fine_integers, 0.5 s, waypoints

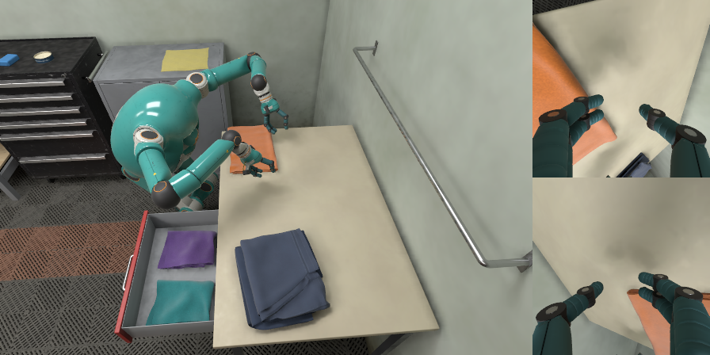R 565 -146 893, 47 26 -84, -87 0 -49, 48, tips 0 -33 145, 12 31 146, -12 32 146. L 553 143 895, 49 -21 -84, 86 1 50, 48, tips 0 33 145, 12 -32 146, -12 -32 147. Base. Camera 802 -977 1802, -18 65 -74, 96 27 0
56472,-14641,89285,-18920,17664,-2387,4792,0,-3348,14520,1152,3145,14648,-1151,3163,14639,55302,14327,89510,18883,17925,2977,4846,0,3342,14526,1152,-3226,14647,-1151,-3201,14669,0,0,0

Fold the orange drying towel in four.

47782,-5176,90019,-16018,20929,-3416,5657,0,-3748,14520,1152,3645,14648,-1152,3663,14639,52225,18686,90899,13367,23117,290,5652,0,3742,14526,1152,-3626,14647,-1152,-3664,14669,30,17,-2
